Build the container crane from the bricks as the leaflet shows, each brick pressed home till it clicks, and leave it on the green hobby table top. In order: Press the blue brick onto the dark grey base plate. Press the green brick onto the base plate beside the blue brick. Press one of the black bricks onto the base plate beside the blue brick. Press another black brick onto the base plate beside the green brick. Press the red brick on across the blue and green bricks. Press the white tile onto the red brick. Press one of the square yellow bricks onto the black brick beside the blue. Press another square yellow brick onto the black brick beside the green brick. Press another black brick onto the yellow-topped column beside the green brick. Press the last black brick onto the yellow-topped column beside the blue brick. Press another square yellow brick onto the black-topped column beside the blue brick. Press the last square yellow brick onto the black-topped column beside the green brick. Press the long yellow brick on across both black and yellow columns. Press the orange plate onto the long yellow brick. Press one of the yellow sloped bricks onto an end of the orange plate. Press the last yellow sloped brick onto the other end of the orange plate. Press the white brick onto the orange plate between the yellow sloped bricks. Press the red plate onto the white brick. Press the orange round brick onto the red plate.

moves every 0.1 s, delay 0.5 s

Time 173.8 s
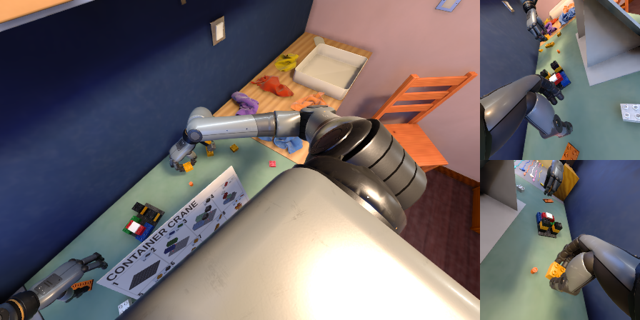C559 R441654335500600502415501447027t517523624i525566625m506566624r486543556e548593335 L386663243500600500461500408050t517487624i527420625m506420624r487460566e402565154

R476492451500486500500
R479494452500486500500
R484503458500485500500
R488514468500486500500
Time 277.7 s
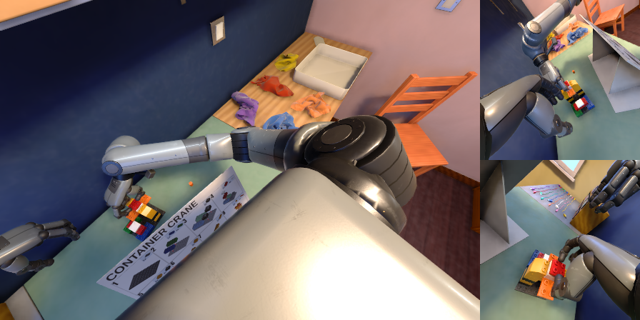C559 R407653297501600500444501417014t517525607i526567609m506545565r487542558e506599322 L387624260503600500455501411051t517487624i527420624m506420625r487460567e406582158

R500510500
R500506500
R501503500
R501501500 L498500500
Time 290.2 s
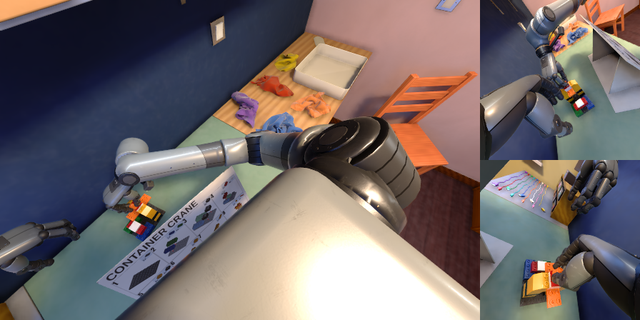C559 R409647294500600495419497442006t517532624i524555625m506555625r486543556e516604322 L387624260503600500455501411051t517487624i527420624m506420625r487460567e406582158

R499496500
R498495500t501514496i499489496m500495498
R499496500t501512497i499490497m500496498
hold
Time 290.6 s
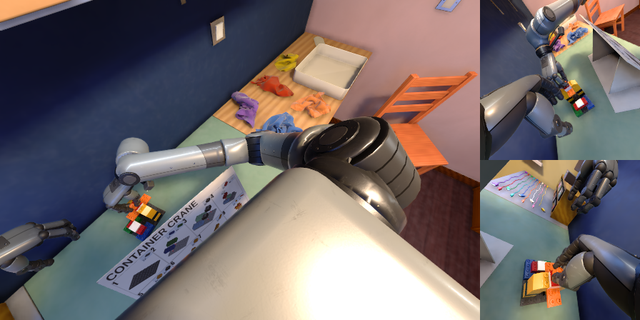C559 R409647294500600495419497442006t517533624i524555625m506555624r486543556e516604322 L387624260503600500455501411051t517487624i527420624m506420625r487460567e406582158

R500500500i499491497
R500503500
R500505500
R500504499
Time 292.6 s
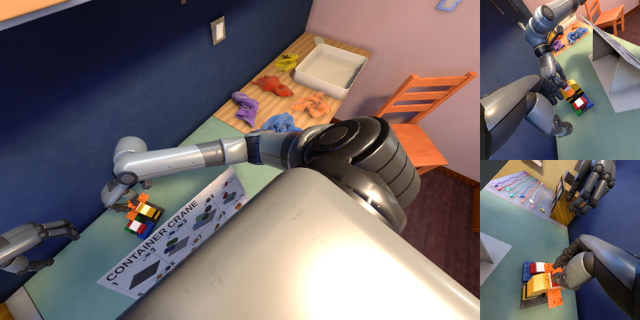C559 R408646294500600495419497442007t516532624i524555625m506556625r486543556e515603322 L387624260503600500455501411051t517487624i527420624m506420625r487460567e406582158

Rt503514496m500495498
Rt503516496i499490496m500494498
Rt503517495i499489496
hold
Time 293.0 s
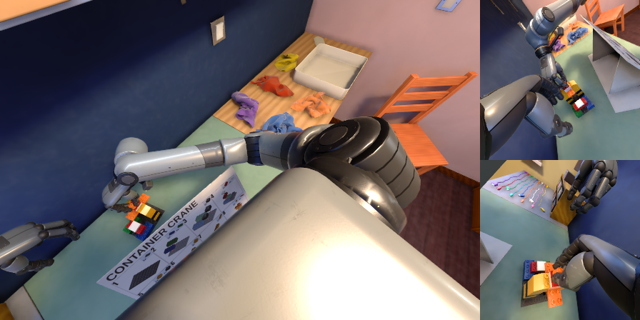C559 R408647294499600495419496442007t516532623i524555626m506556624r486543556e515604322 L387624260503600500455501411051t517487624i527420624m506420625r487460567e406582158

R500501500m500494497
R500499500
R500496500
R500495500t502515496i499490496m500495498
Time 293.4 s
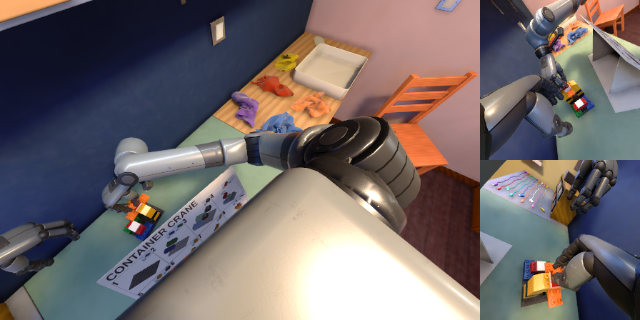C559 R408647294499600495419496442006t516532624i524555625m506555625r486543556e515604322 L387624260503600500455501411051t517487624i527420624m506420625r487460567e406582158

R499496500t502513496i499491496m500496498
Ri499491497
R500501500
R500503500
R500504500
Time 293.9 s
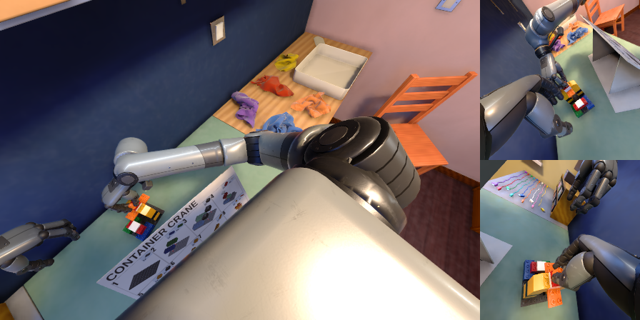C559 R408646294500600495419497442006t516532624i524555626m506555625r486543556e515603322 L387624260503600500455501411051t517487624i527420624m506420625r487460567e406582158

R500502499
R500501498
R501501499
R502501501
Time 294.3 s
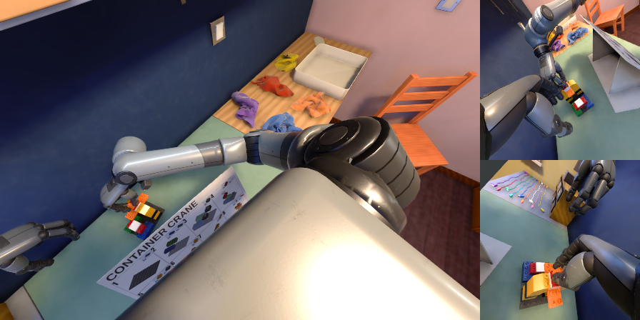C559 R408646294500600495419497442007t516532624i524555626m506556625r486543556e515603322 L387624260503600500455501411051t517487624i527420624m506420625r487460567e406582158

R502501502
R501501503t502514496i499490496m500495498
R499501502t502515495m500494497
R498501501t503517495i499489495m500493497
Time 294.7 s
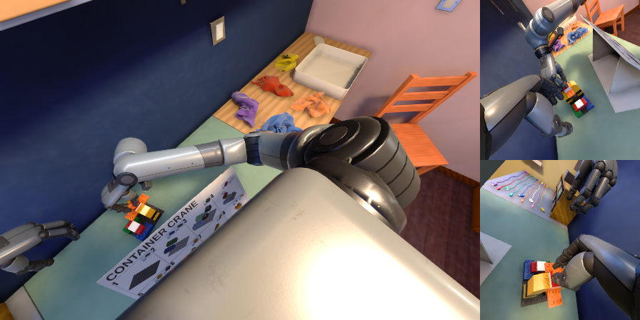C559 R407647294500600495419497442007t516532624i524555626m506556625r486543556e515604322 L387624260503600500455501411051t517487624i527420624m506420625r487460567e406582158

R498500499
R499500498
R500501499t502515496i499490497m500495498
R501501500t502512496i499491497m500496498
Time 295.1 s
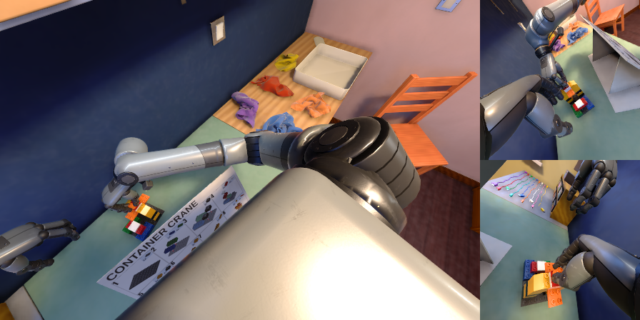C559 R408647295500600495419496442006t516533624i524555626m506556625r486543556e515603322 L387624260503600500455501411051t517487624i527420624m506420625r487460567e406582159

Rt502513496
R501502501t502515496i499490496m500494498
Rt502516495i499489496m500494497
Rt503517495m500493497
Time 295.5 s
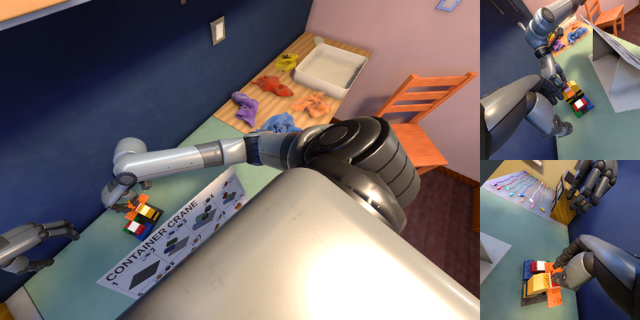C559 R407647294500600495419497442006t516532624i524555625m506555624r486543556e515603322 L387624260503600500455501411051t517487624i527420624m506420625r487460567e406582158

hold
hold
R501498500
R500496500
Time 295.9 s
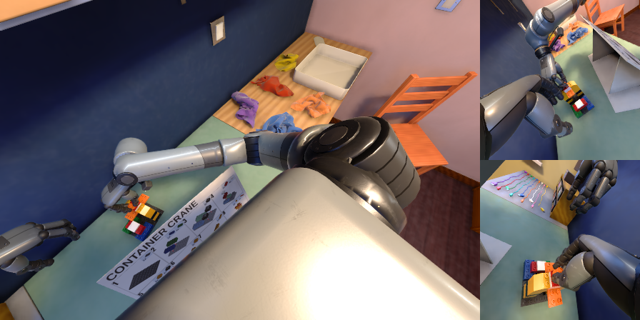C559 R407647294499600495419496442006t516533624i524555625m506556625r486543556e515604322 L387624260503600500455501411051t517487624i527420624m506420625r487460567e406582158

R499495500t502514496i499489496m500494498
R498495500t502512497i499491497m500496498
R499498500
R500501500
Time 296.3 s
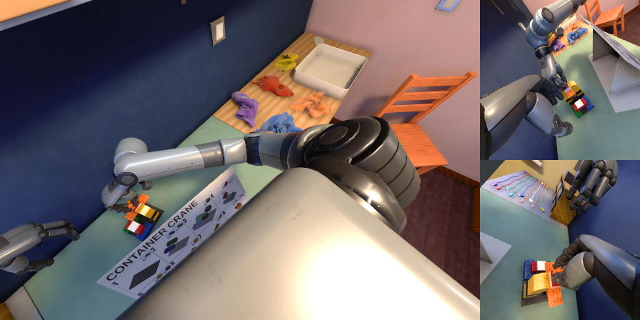C559 R408647294499600495419496442006t517533624i524555626m506556625r486543556e515604322 L387624260503600500455501411051t517487624i527420624m506420625r487460567e406582158

R500503500t502513496i499490496m500495497
R500503500t502515495m500494497
R500502499t502517495i499489496
R500501498t502517494m500494497
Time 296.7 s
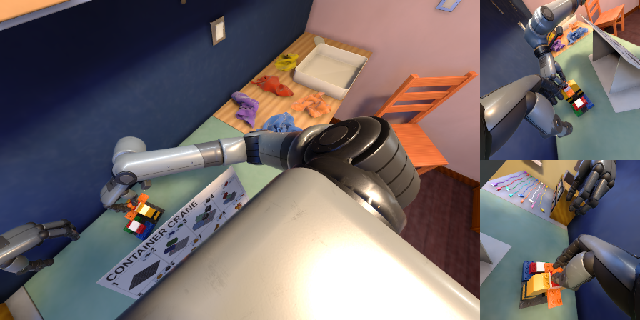C559 R407645294500600495419497442007t517532624i524555626m506556625r486543556e515603322 L387624260503600500455501411051t517487624i527420624m506420625r487460567e406582158

R501500499
R502500500
R502500502
R500500503
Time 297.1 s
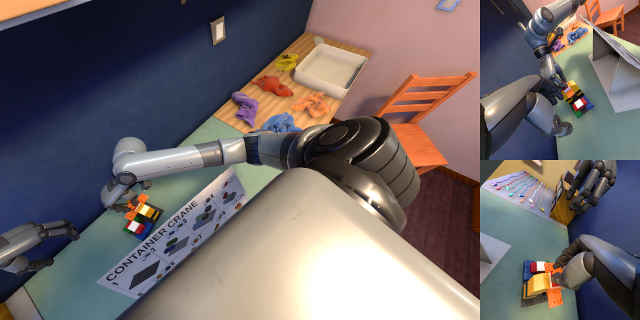C559 R407647294500600495419497442006t516532624i524555625m506555624r486543556e515603322 L387624260503600500455501411051t517487624i527420624m506420625r487460567e406582158

R498500502
R497500500
R499500498
R500500497
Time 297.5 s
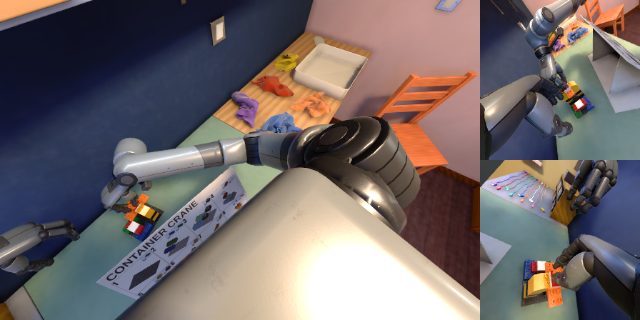C559 R408647294500600495419497442006t516533623i524555626m506556624r486543556e515604322 L387624260503600500455501411051t517487624i527420624m506420625r487460567e406582158

R501500499
R502501500
R501501501
hold
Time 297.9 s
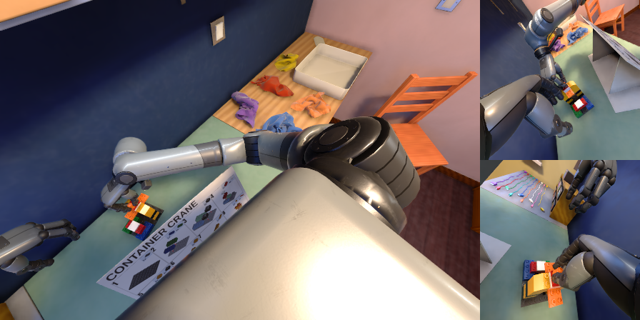C559 R407647295500600495419497442006t516533623i524555626m506556624r486543556e514603322 L387624260503600500455501411051t517487624i527420624m506420625r487460567e406582158

hold
R501498501
R501495501
R499494500
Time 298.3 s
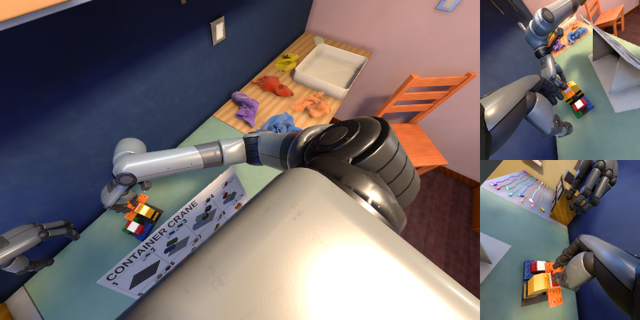C559 R407647294499600495419496442006t516533623i524555626m506556624r486543556e515603322 L387624260503600500455501411051t517487624i527420624m506420625r487460567e406582158

R498496499
hold
R500501499
R500503500
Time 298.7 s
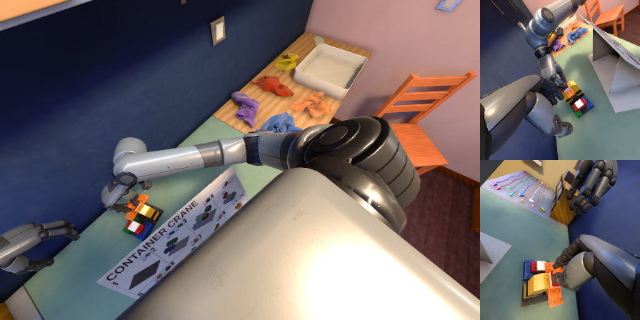C559 R407646295500600495419497442006t516533623i524555626m506556624r486543556e515603322 L387624260503600500455501411051t517487624i527420624m506420625r487460567e406582158

R500504500
R500502499
R500500498
R501500499
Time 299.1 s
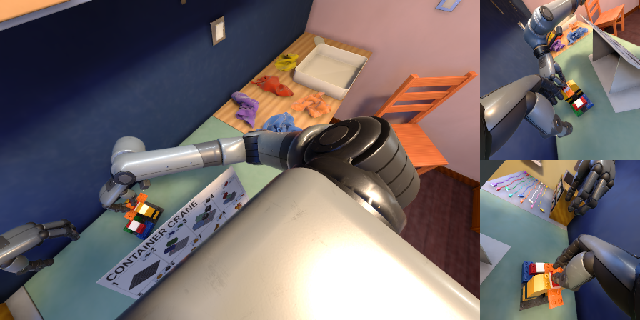C559 R407646294500600495419497442006t516533623i524555626m506556624r486543556e514603322 L387624260503600500455501411051t517487624i527420624m506420625r487460567e406582158

R502500500
R502500502
R500500503
R498500502
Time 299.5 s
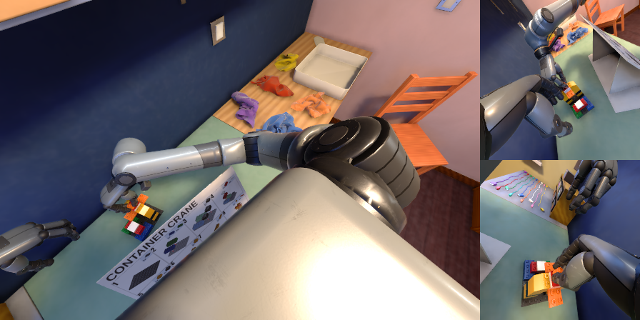C559 R407647294500600495419497442006t516533623i524555626m506556624r486543556e514603322 L387624260503600500455501411051t517487624i527420624m506420625r487460567e406582158

R497500500
R498500498
R500500497t503516495i499488495
R501500499
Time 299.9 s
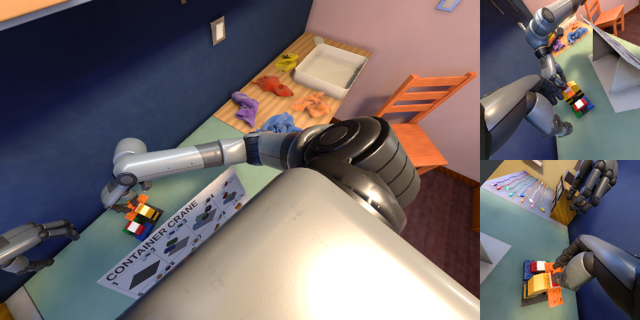C559 R407647295500600495419497442006t516533623i524555626m506556624r486543556e515603322 L387624260503600500455501411051t517487624i527420624m506420625r487460567e406582158

R502501501
hold
hold
hold
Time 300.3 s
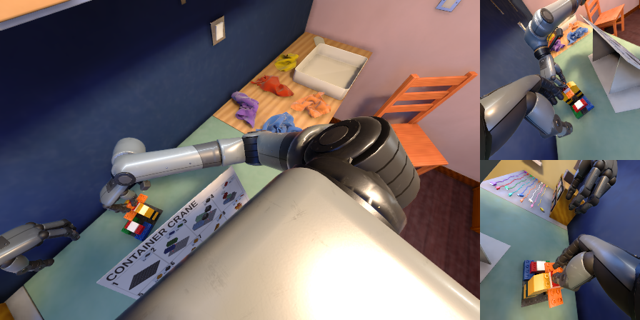C559 R406647294500600495419497442006t516533623i524555626m506556624r486543556e514603322 L387624260503600500455501411051t517487624i527420624m506420625r487460567e406582158

R500498501
R500495501
R500494500
R500496500
hold
R499501500
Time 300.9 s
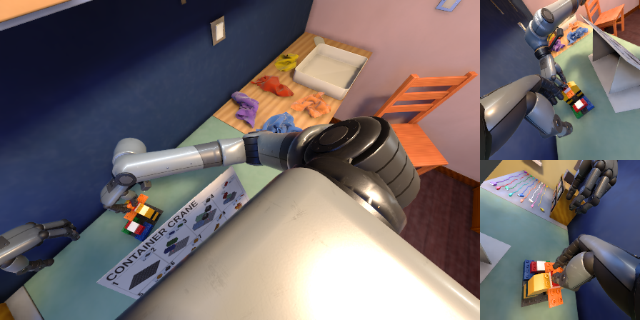C559 R407647294500600495419497442006t516533623i524555625m506556624r486543556e514603322 L387624260503600500455501411051t517487624i527420624m506420625r487460567e406582158

R499503500
R500504500
R500502499
R500500498
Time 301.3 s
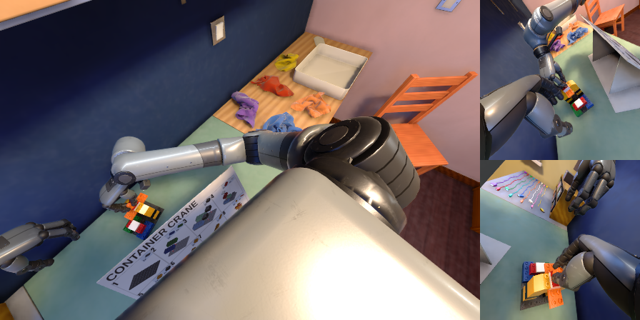C559 R407646294500600495419497442006t516533623i524555625m506556624r486543556e514603322 L387624260503600500455501411051t517487624i527420624m506420625r487460567e406582158

R501500499
R502500500
R502500502
R500500503
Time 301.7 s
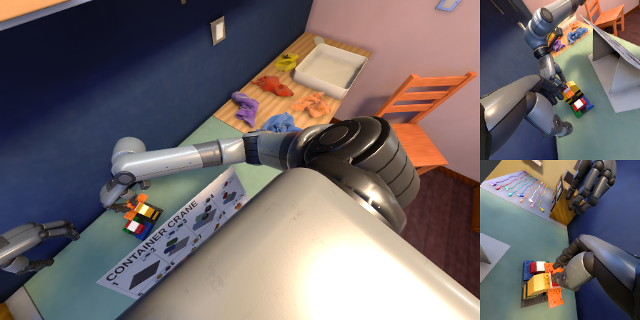C559 R407647294500600495419497442006t516533623i524555625m506556624r486543556e514603322 L387624260503600500455501411051t517487624i527420624m506420625r487460567e406582158

R499500502
R497500500
R498500498
R500500497
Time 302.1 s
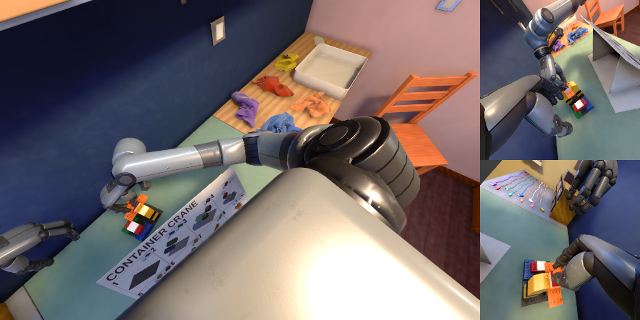C559 R407647294500600495419497442006t516533623i524555625m506556624r486543556e515603322 L387624260503600500455501411051t517487624i527420624m506420625r487460567e406582158

R501500499
R502501501
hold
hold
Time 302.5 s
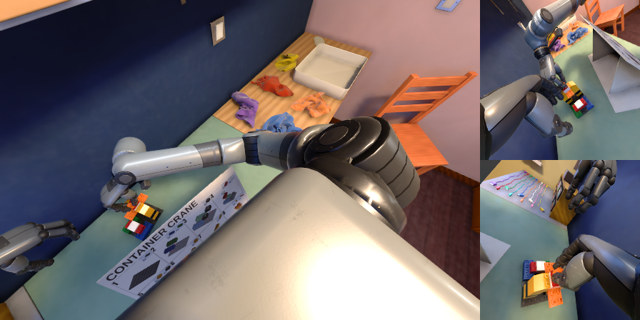C559 R406647295500600495419497442006t516533623i524555625m506556624r486543556e514603322 L387624260503600500455501411051t517487624i527420624m506420625r487460567e406582158

hold
R500498501
R500495501
R499494500
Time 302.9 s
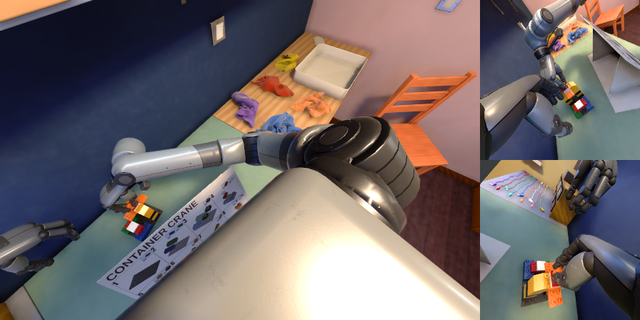C559 R407647294499600495419497442006t516533623i524555625m506556624r486543556e514603322 L387624260503600500455501411051t517487624i527420624m506420625r487460567e406582158

R498496500
hold
R499501500
R500503500
R500504499
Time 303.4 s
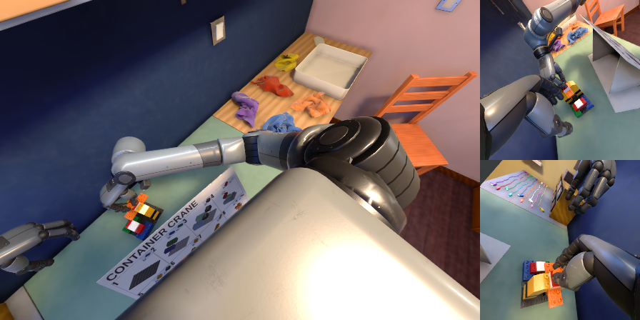C559 R407646295500600495418497442006t516533623i524555625m506556624r486543556e514603322 L387624260503600500455501411051t517487624i527420624m506420625r487460567e406582158

hold
R500500498
R501500499
R502500500
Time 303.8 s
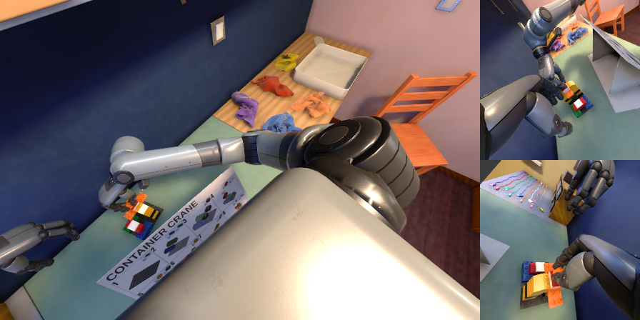C559 R406646295500600495419497442006t516533623i524555625m506556624r486543556e514603322 L387624260503600500455501411051t517487624i527420624m506420625r487460567e406582158

R501500502
R500500503
R498500502
hold
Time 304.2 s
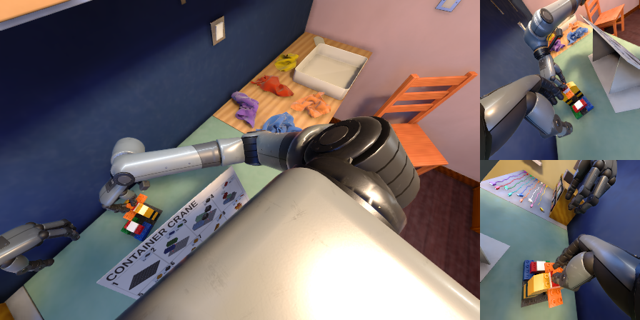C559 R406647294500600495419497442006t516533623i524555625m506556624r486543556e514603322 L387624260503600500455501411051t517487624i527420624m506420625r487460567e406582158

R499500498
R500500497
R500501498
R501501500
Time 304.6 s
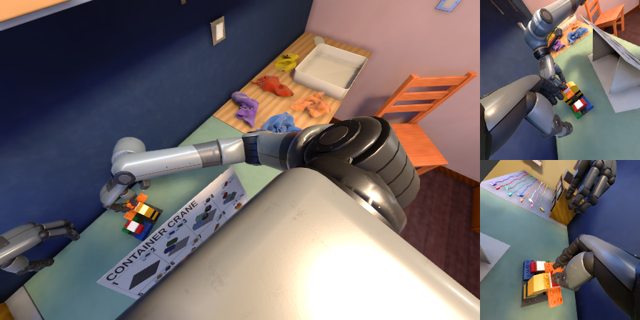C559 R406647295500600495419497442006t516533623i524555625m506556624r486543556e513603322 L387624260503600500455501411051t517487624i527420624m506420625r487460567e406582158

R501501501
hold
hold
hold
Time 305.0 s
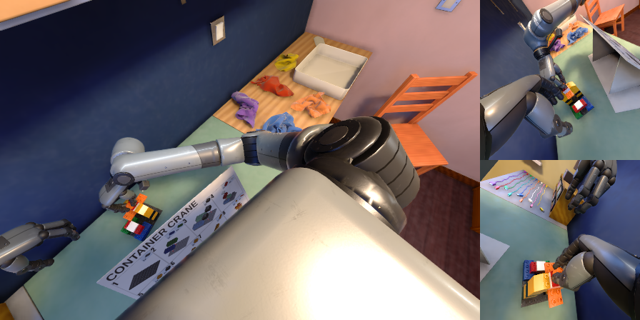C559 R406647294500600495419497442006t516533623i524555625m506556624r486543556e513603322 L387624260503600500455501411051t517487624i527420624m506420625r487460567e406582158

R501498501
R501496501
R499495500
R498496499
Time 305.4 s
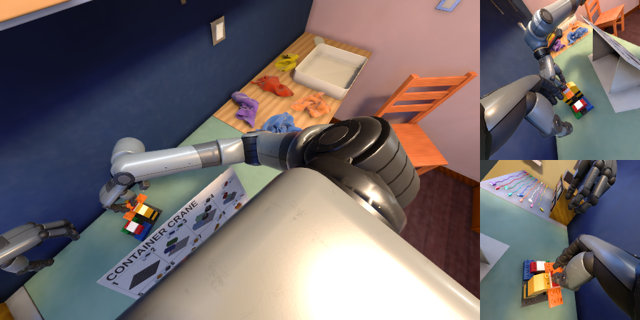C559 R406647295500600495419497442006t516533623i524555625m506556624r486543556e513603322 L387624260503600500455501411051t517487624i527420624m506420625r487460567e406582158

R499499499
R500501499
R500503500
R500504500
R500503499
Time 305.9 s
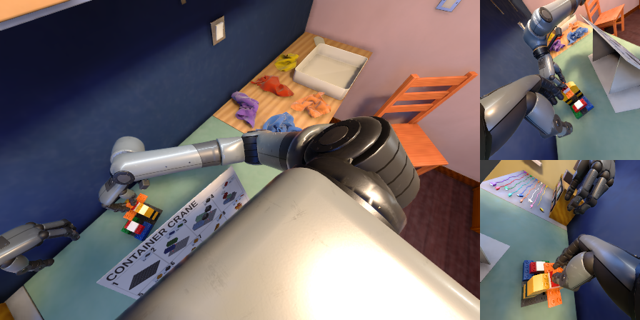C559 R406646295500600495419497442006t516533623i524555625m506556624r486543556e513603322 L387624260503600500455501411051t517487624i527420624m506420625r487460567e406582158

R500501498
R501501499
R502501500
R501501502
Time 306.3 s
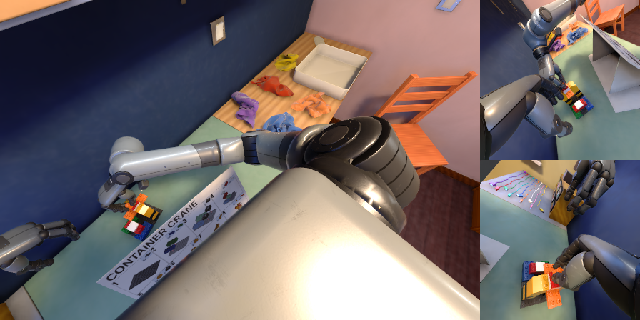C559 R406646295500600495419497442006t516533623i524555625m506556624r486543556e513603322 L387624260503600500455501411051t517487624i527420624m506420625r487460567e406582158

R500501503
R499501502
R498501500
R498501499
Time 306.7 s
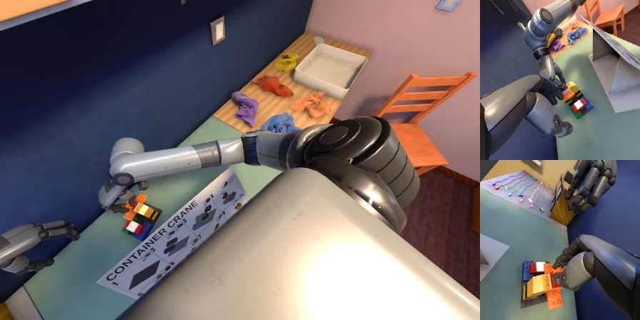C559 R406646294499600495419497442006t516533623i524555625m506556624r486543556e513603322 L387624260503600500455501411051t517487624i527420624m506420625r487460567e406582158

R500501498
hold
R501502500
hold
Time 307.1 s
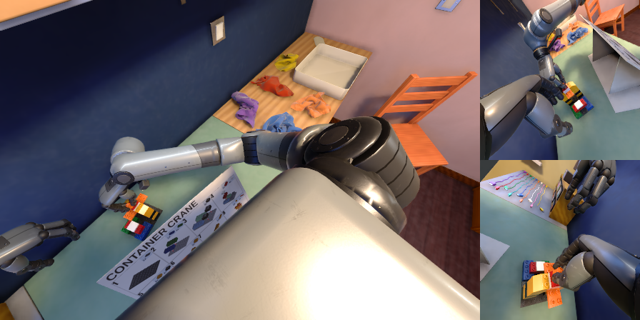C559 R405646295500600495419497442006t516533623i524555625m506555624r486543556e513603322 L387624260503600500455501411051t517487624i527420624m506420625r487460567e406582158

hold
hold
R500499500
R500497500
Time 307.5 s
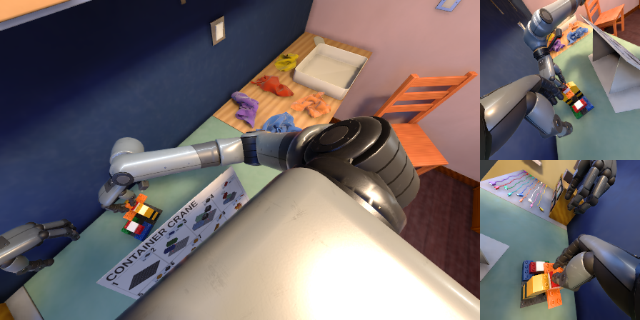C559 R405647294500600495419497442006t516533623i524555625m506555624r486543556e513603322 L387624260503600500455501411051t517487624i527420624m506420625r487460567e406582158

R500495500
R500495500
hold
hold
